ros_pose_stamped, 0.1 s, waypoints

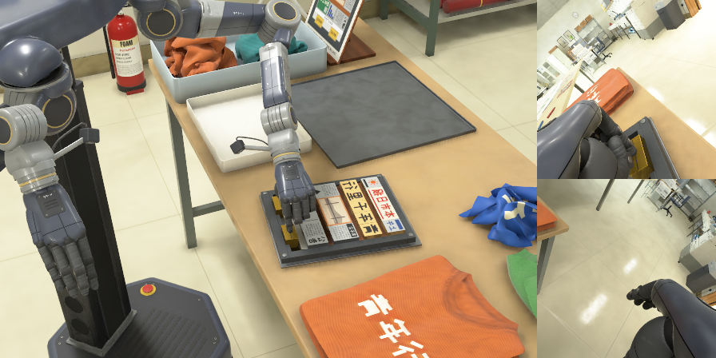R 302 -440 266, 0 0 -100, 82 -57 0, 96, tips 15 -12 123, 21 106 124, 4 106 125, -13 107 122, -28 104 102. L 488 3 47, 15 -21 -97, -56 79 -26, 0, tips 21 -44 80, 17 -47 124, 6 -43 75, -10 -40 66, -22 -39 60. Base. Camera 962 -1084 1063, -35 72 -60, 91 41 -4
right_pose: {position: {x: 0.3019, y: -0.4401, z: 0.2660}, orientation: {x: -0.887, y: -0.462, z: -0.001, w: 0.002}}
right_gripper: {position: 0.0960}
right_thumb: {thumb_x: 0.0150, thumb_y: -0.0121, thumb_z: 0.1231}
right_index: {index_x: 0.0211, index_y: 0.1057, index_z: 0.1242}
right_middle: {middle_x: 0.0040, middle_y: 0.1063, middle_z: 0.1253}
right_ring: {ring_x: -0.0125, ring_y: 0.1067, ring_z: 0.1216}
right_little: {little_x: -0.0281, little_y: 0.1044, little_z: 0.1022}
left_pose: {position: {x: 0.4878, y: 0.0028, z: 0.0473}, orientation: {x: -0.301, y: 0.944, z: -0.126, w: 0.041}}
left_gripper: {position: 0.0000}
left_thumb: {thumb_x: 0.0212, thumb_y: -0.0443, thumb_z: 0.0805}
left_index: {index_x: 0.0173, index_y: -0.0474, index_z: 0.1244}
left_middle: {middle_x: 0.0061, middle_y: -0.0435, middle_z: 0.0746}
left_ring: {ring_x: -0.0098, ring_y: -0.0403, ring_z: 0.0662}
left_little: {little_x: -0.0225, little_y: -0.0386, little_z: 0.0600}
base: {forward: 0.0000, left: 0.0000, turn_left: 0.000}

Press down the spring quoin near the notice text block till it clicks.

right_pose: {position: {x: 0.3023, y: -0.4397, z: 0.2662}, orientation: {x: -0.885, y: -0.465, z: -0.001, w: 0.000}}
right_ring: {ring_x: -0.0126, ring_y: 0.1067, ring_z: 0.1216}
left_pose: {position: {x: 0.4878, y: 0.0028, z: 0.0353}, orientation: {x: -0.302, y: 0.945, z: -0.121, w: 0.037}}
left_thumb: {thumb_x: 0.0218, thumb_y: -0.0444, thumb_z: 0.0813}
left_index: {index_x: 0.0168, index_y: -0.0484, index_z: 0.1244}
left_middle: {middle_x: 0.0059, middle_y: -0.0432, middle_z: 0.0753}
left_ring: {ring_x: -0.0099, ring_y: -0.0397, ring_z: 0.0669}
left_little: {little_x: -0.0226, little_y: -0.0387, little_z: 0.0603}
base: {forward: 0.0003, left: 0.0001, turn_left: 0.000}
